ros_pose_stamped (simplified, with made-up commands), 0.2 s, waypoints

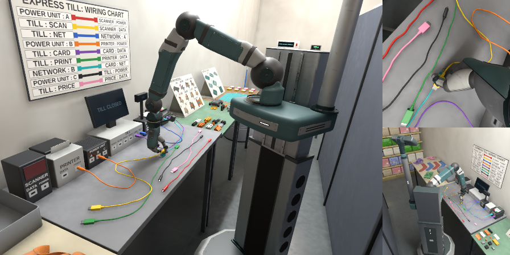R 317 -347 824, -54 -26 -80, 72 34 -60, 0, tips 49 48 115, 20 44 119, 5 36 70. Base. Camera 757 590 1343, -51 -78 -36, -85 53 5
pose: {position: {x: 0.3170, y: -0.3474, z: 0.8243}, orientation: {x: -0.506, y: -0.802, z: 0.269, w: 0.169}}
gripper: {position: 0.0000}
thumb: {thumb_x: 0.0495, thumb_y: 0.0480, thumb_z: 0.1149}
index: {index_x: 0.0198, index_y: 0.0445, index_z: 0.1188}
middle: {middle_x: 0.0054, middle_y: 0.0364, middle_z: 0.0705}
base: {forward: 0.0000, left: 0.0000, turn_left: 0.000}

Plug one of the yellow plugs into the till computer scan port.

thumb: {thumb_x: 0.0446, thumb_y: 0.0502, thumb_z: 0.1155}
index: {index_x: 0.0199, index_y: 0.0429, index_z: 0.1174}
middle: {middle_x: 0.0055, middle_y: 0.0366, middle_z: 0.0708}
base: {forward: 0.0001, left: 0.0000, turn_left: 0.000}
